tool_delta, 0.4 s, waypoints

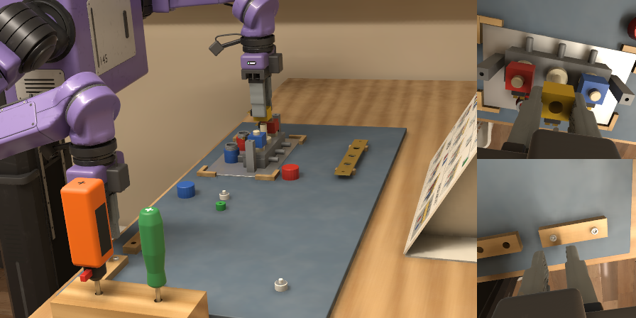R -239 491 1069, 0 100 0, -32 0 -95, 22. L 20 438 1532, 0 100 0, -32 0 -95, 31. Base. Camera 558, -2 34 94, 100 7 0

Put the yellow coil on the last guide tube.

R500500500 L500500521500500500469 B500500500
